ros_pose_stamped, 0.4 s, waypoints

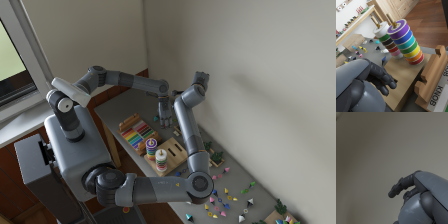R 630 78 517, 33 29 -90, 65 62 44, 48, tips 17 2 124, 27 90 125, 6 44 75, -13 40 66. L 510 227 137, -4 2 -100, 26 96 1, 50, tips 17 -15 124, 27 -82 125, 6 -82 125, -16 -82 121. Camera 68 -662 1479, 29 55 -78, 88 -48 -1
right_pose: {position: {x: 0.6300, y: 0.0777, z: 0.5173}, orientation: {x: 0.383, y: 0.895, z: 0.206, w: 0.097}}
right_gripper: {position: 0.0480}
right_thumb: {thumb_x: 0.0165, thumb_y: 0.0024, thumb_z: 0.1236}
right_index: {index_x: 0.0275, index_y: 0.0898, index_z: 0.1253}
right_middle: {middle_x: 0.0056, middle_y: 0.0440, middle_z: 0.0747}
right_ring: {ring_x: -0.0131, ring_y: 0.0405, ring_z: 0.0664}
left_pose: {position: {x: 0.5103, y: 0.2266, z: 0.1374}, orientation: {x: -0.133, y: -0.991, z: -0.006, w: 0.021}}
left_gripper: {position: 0.0501}
left_thumb: {thumb_x: 0.0165, thumb_y: -0.0152, thumb_z: 0.1236}
left_index: {index_x: 0.0267, index_y: -0.0820, index_z: 0.1251}
left_middle: {middle_x: 0.0056, middle_y: -0.0816, middle_z: 0.1247}
left_ring: {ring_x: -0.0157, ring_y: -0.0815, ring_z: 0.1212}

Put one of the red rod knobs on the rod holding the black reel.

right_pose: {position: {x: 0.6301, y: 0.0781, z: 0.5173}, orientation: {x: 0.383, y: 0.895, z: 0.206, w: 0.096}}
right_gripper: {position: 0.0479}
right_thumb: {thumb_x: 0.0166, thumb_y: 0.0025, thumb_z: 0.1236}
right_index: {index_x: 0.0277, index_y: 0.0905, index_z: 0.1252}
right_middle: {middle_x: 0.0056, middle_y: 0.0440, middle_z: 0.0748}
right_ring: {ring_x: -0.0133, ring_y: 0.0404, ring_z: 0.0665}
left_pose: {position: {x: 0.5389, y: 0.2788, z: 0.0582}, orientation: {x: -0.165, y: -0.986, z: -0.001, w: 0.003}}
left_gripper: {position: 0.0471}
left_thumb: {thumb_x: 0.0168, thumb_y: -0.0166, thumb_z: 0.1233}
left_index: {index_x: 0.0267, index_y: -0.0800, index_z: 0.1248}
left_middle: {middle_x: 0.0056, middle_y: -0.0814, middle_z: 0.1247}
left_ring: {ring_x: -0.0157, ring_y: -0.0785, ring_z: 0.1212}
